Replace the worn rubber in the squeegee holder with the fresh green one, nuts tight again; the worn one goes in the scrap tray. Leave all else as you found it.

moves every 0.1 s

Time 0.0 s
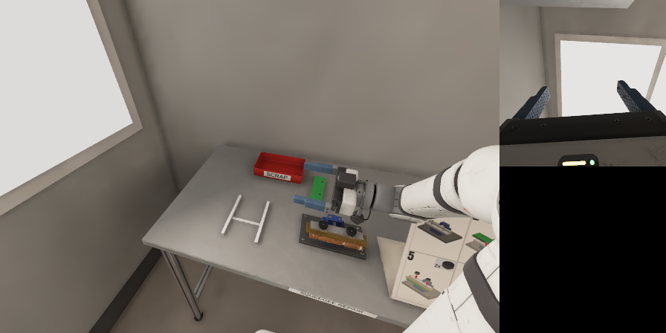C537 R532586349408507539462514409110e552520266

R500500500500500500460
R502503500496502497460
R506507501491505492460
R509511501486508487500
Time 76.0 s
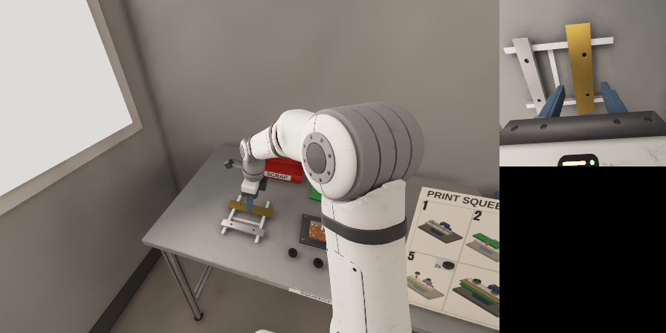C537 R504634375499600505529496596058e531530296

R543470480518500504500
R550474475518500503500
R552477474515500501500
R553482472509501498500
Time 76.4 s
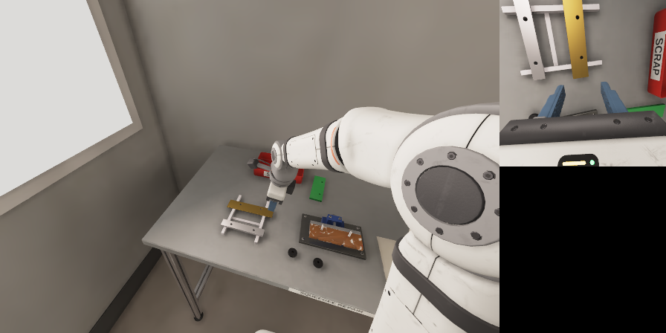C537 R523623366494596528529475592058e542521271

R554486471504501496500
R555490469497501495500
R556494467491500495500
R556498465484500496500
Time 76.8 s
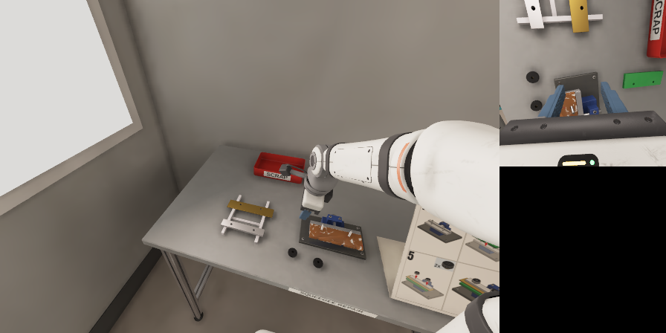C537 R545618354499596527529474592058e546519256

R554503465480500498500
R545516471481500500500
R533528478485500501500
R518532488490500500500
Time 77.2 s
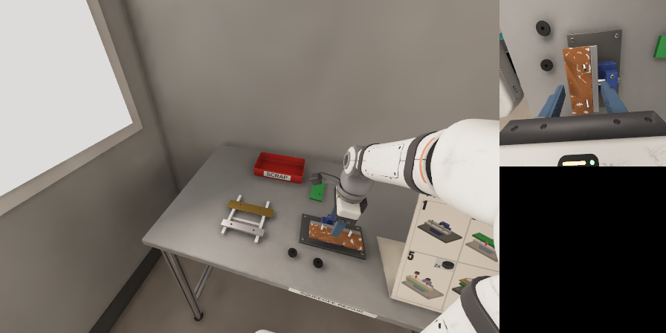C537 R563622343500600506528494596058e547519261

R507529495
R501521499
R499512500500500500482
hold
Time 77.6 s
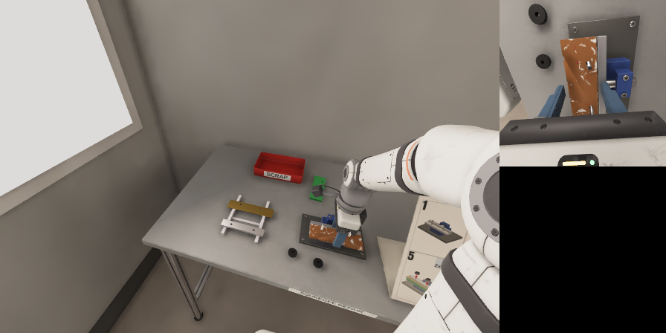C537 R566633341500600500528500596058e549520268

R500501500
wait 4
R500501500500500500504
hold
hold
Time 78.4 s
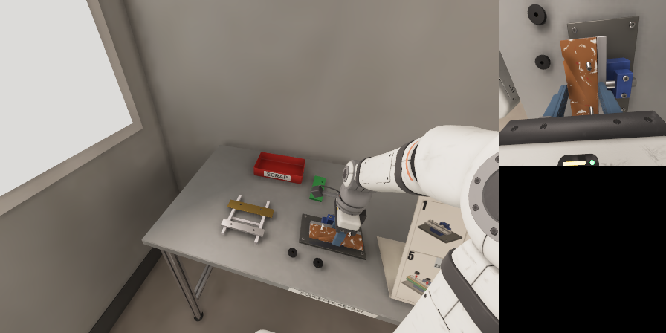C537 R566633341500600500528500596048e549520268

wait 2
R500493500
R500485500
R500478500
R500475501
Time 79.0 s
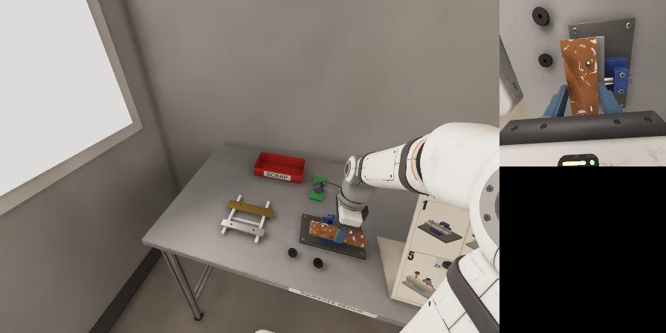C537 R566629341500600500528500596048e548520265

R499472505501500499500
R497470512504500499500
R492475530511500498500
R488481548517500498500
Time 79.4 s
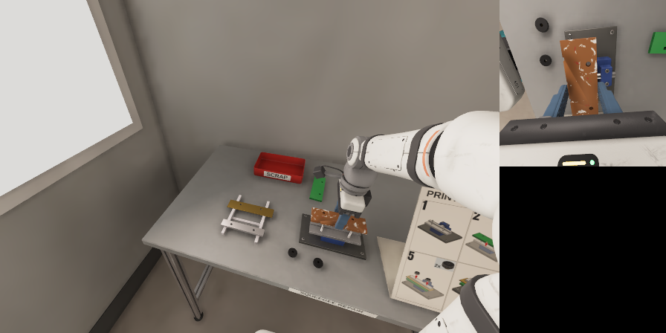C537 R564617346501600507528493596048e547519260

R485487560521500498500
R485490564522500498500
R484494565521500499500
R483496565518500500500
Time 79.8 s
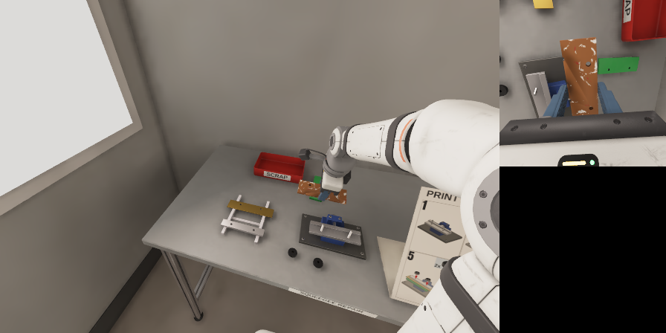C537 R558613371504594535528466590048e547520267

R483499564515500501500
R483501563513499502500
R483504561510499502500
R483506559508500502500
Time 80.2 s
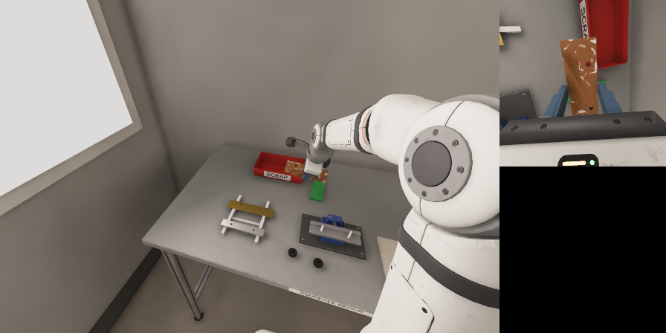C537 R550613396502586550528451583048e547523283

R484507553506500502500
R487507545
R491506533502499501500
R494504522502499500500
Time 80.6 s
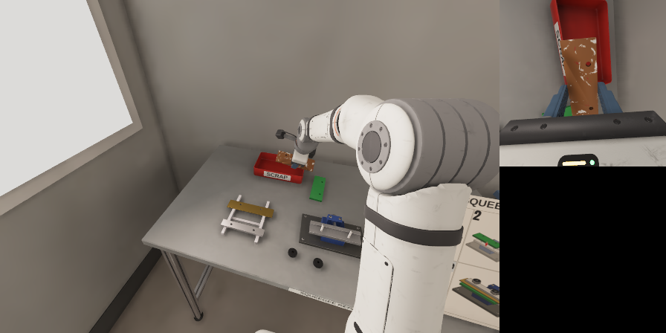C537 R545615415500584555529448580048e546529298

R498501511
hold
R500500500
hold
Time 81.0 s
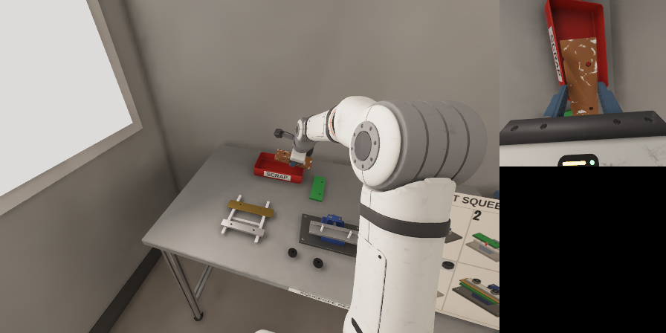C537 R544616418500583556528447580048e545530300

R499501500499500501500
R498503506494500501500
R496506513487500500500
R493509521479500500500
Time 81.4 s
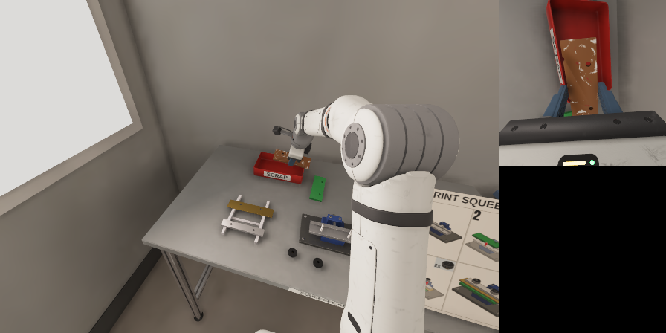C537 R543618421499589545528457586048e545533305

R491511525475500500500
R490515526474500500500
R491518524475500500500
R493527518480500500500
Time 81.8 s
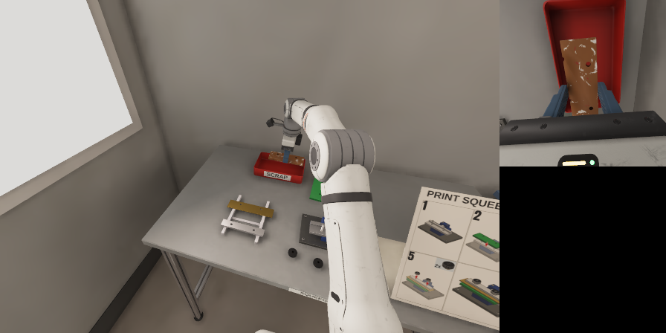C537 R539624431500599510529490595048e543554330

R495539513486500500500
R497544507492500500500
R499540503
R500529500
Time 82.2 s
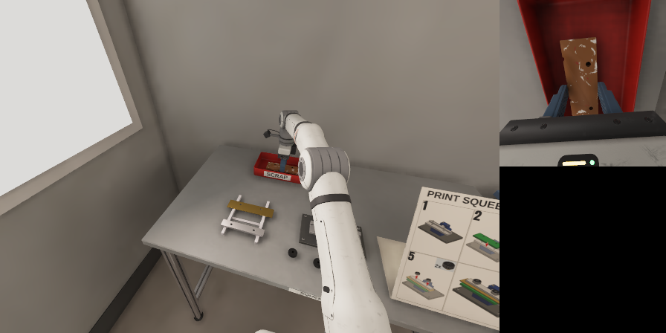C537 R538641434500600500529500596048e542571342

R500519499500500500510
R500510500
hold
hold
hold
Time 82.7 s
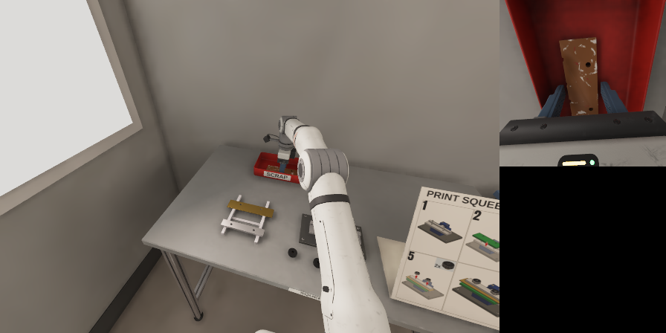C537 R538645434500600500529500596058e542572343

hold
R500490500
R500478500500500500508
R501462499501501500500
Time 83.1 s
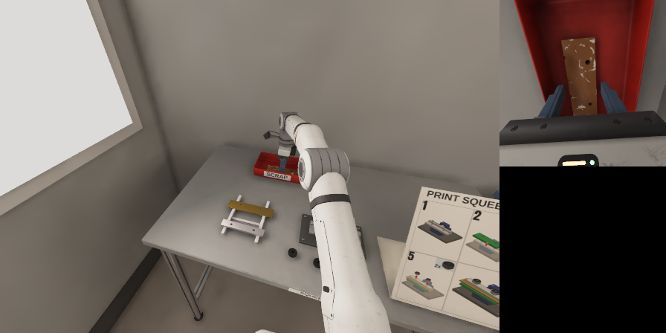C537 R538639434500600500529500596058e542571342

R502454498503503500500
R509459493509513501500
R516472488516523502500
R522483482520530504500
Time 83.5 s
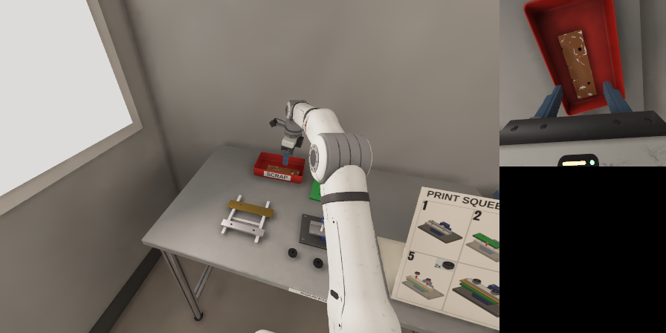C537 R543625431500599516549486586066e544557333

R523490480522533506500
R526496478522536509500
R529498475522538512500
R533501471519541515500
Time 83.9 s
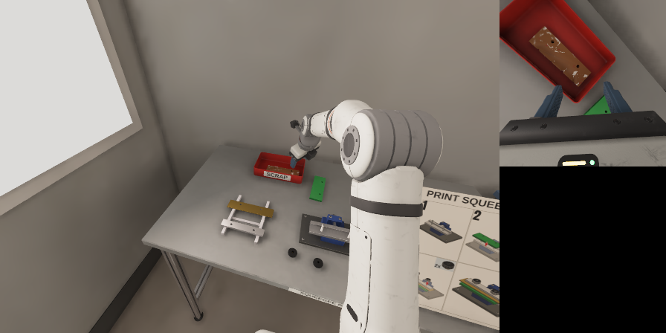C537 R554623422502589545587476543066e548537312

R535505467515544519500
R536510465510545521500
R535513464506544521500
R529512470503535518500
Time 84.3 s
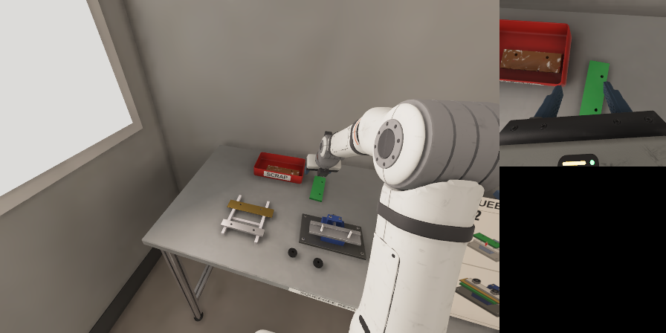C537 R568627407508584554598502482066e552530299

R521509479501525513500
R511505489500514507500
R504502496
R501500499500501500500
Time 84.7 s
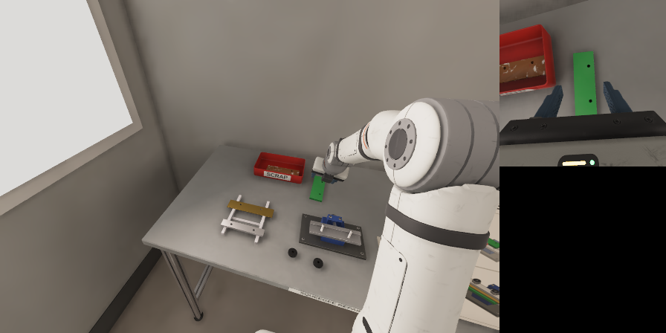C537 R572629403510584553593511465066e553529296

hold
hold
R499505501493500502500
R500510504486500503500
R500515507480500504500
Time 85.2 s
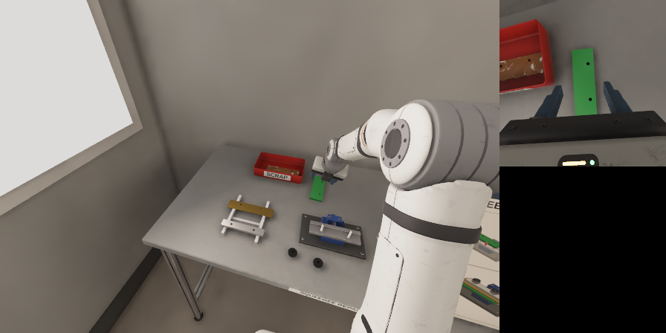C537 R572630404508587548593511464066e554530300

R500517507476500504500
R500517506475500505500
R500517507476499505500
R500518505480499504500
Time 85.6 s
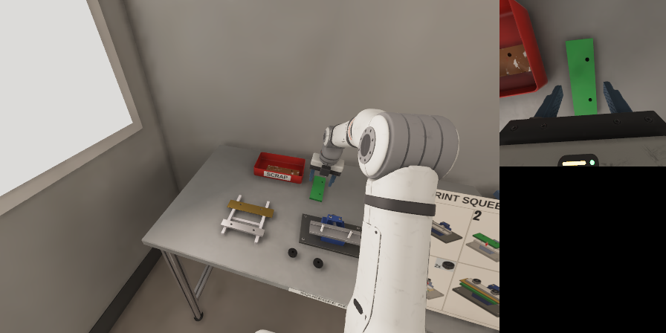C537 R572638407502599513593503462066e557541316

R500519503486500503500
R500517501493500501500
R500513500
R500507500500500500500
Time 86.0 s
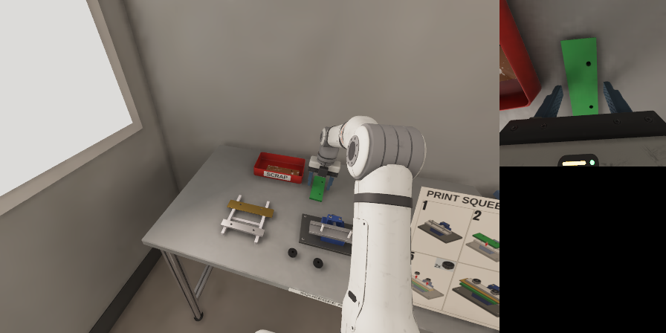C537 R572645408500600500593500462066e558549324

hold
hold
hold
R500500499500500500474
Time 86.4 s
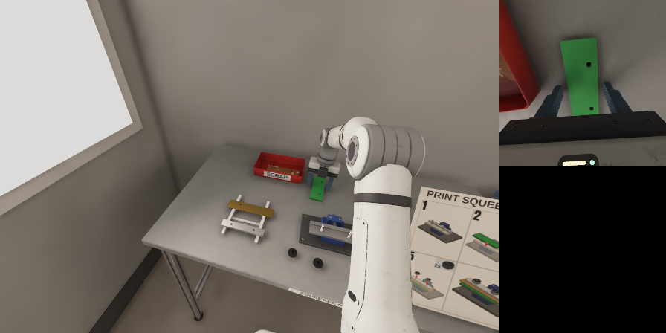C537 R572645408500600500593500462066e558549325

hold
hold
hold
hold
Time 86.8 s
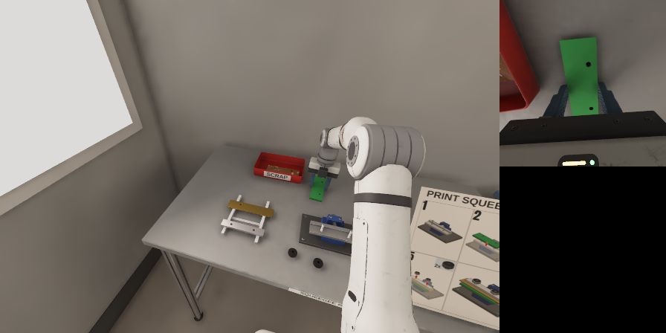C537 R573646408500600500593500462048e558549324

hold
R500498500
R500490500500500500504
R500479500
R499465496502497499500
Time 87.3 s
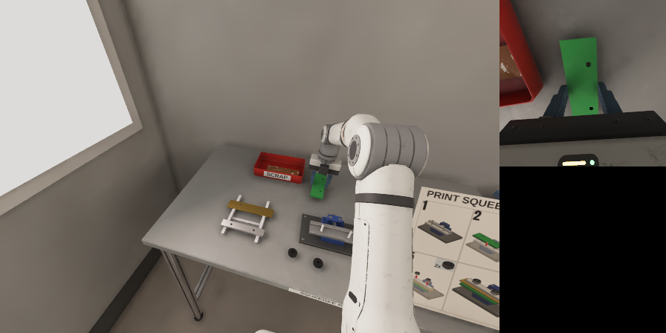C537 R573640407500600500593500462048e558548323

R499456490505492499500
R497456476511481496500
R497462464517471494500
R495466454518465490500
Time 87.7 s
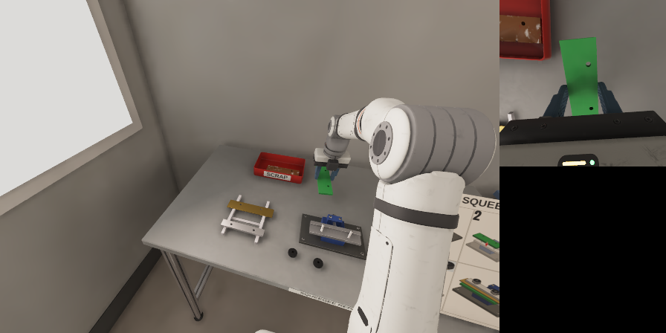C537 R572625399503599515599499486048e555534305

R495469450516463488500
R494475445510460486500
R494481440503459486500
R493488437495458487500
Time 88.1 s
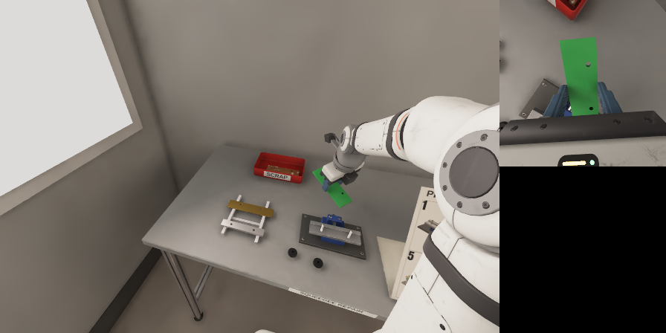C537 R569614374506594534586478545048e550521275

R492495436487457489500
R492502438481459493500
R493507442479462496500
R494514451480468500500
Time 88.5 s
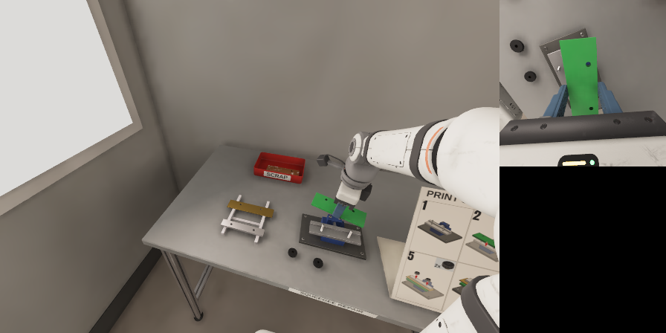C537 R566616349502599513546487588048e547519260

R496519461483474501500
R498521477489485501500
R499518490495494501500
R499511498
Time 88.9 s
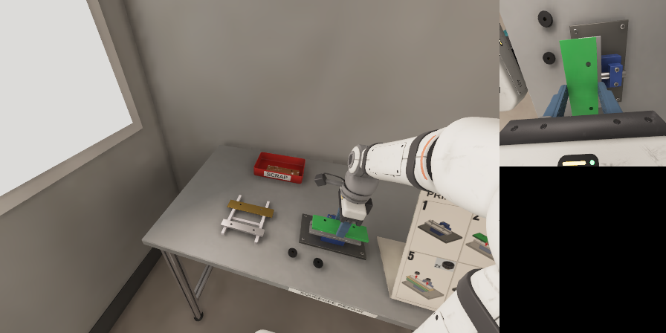C537 R566623340500600500529500596048e547519261

hold
hold
hold
R501501500
R501503500500499500500
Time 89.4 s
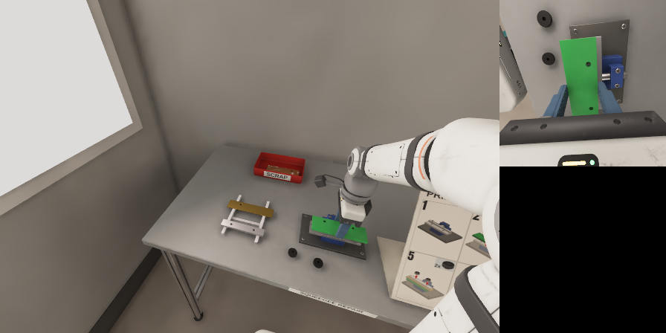C537 R566624341500600500529500596048e548519262

R501504500
R500505500
R500505500
R500505500
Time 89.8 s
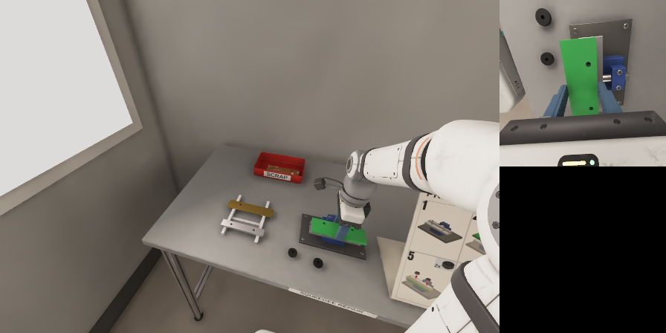C537 R566627341500600500528500596048e548519264

R500505500
R500505500
R500505500
R500505499
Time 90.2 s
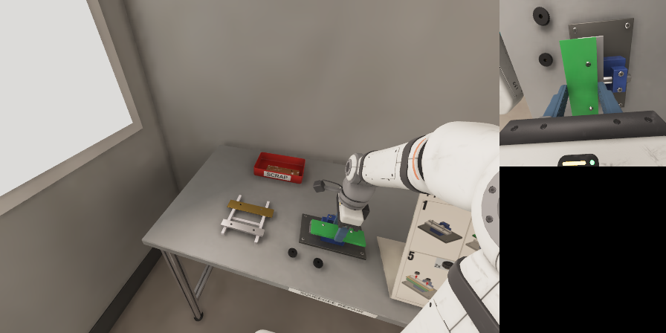C537 R566629341500600500528500596048e548520265

R500505499
R500505500
R500506500
R500506500
